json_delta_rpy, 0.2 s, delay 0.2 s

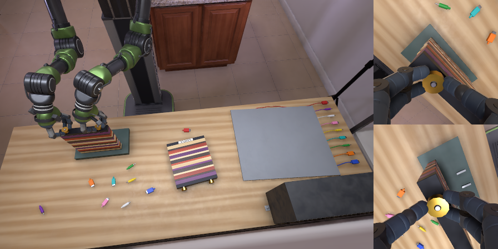R 641 -203 1129, 0 1 -100, -95 30 0, 18, tips 0 -17 143, 12 17 145, -12 18 146. L 635 -63 1130, 0 0 -100, 70 -71 -1, 17, tips 0 17 143, 12 -16 145, -12 -18 145. Base. Camera 1074 296 1923, -47 3 -88, 7 100 0

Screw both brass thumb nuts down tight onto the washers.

{"right": {"position": {"x": -0.1, "y": 0.6, "z": -0.2}, "rotation": {"roll": -0.1, "pitch": -0.3, "yaw": -22.9}, "grip": 0.02, "thumb": {"thumb_x": 0.0, "thumb_y": 3.4, "thumb_z": -1.4}, "index": {"index_x": 0.0, "index_y": -2.2, "index_z": -1.8}, "middle": {"middle_x": 0.0, "middle_y": -2.2, "middle_z": -1.9}}, "left": {"position": {"x": -0.1, "y": -0.5, "z": -0.2}, "rotation": {"roll": -0.3, "pitch": 0.3, "yaw": -22.5}, "grip": 0.02}}
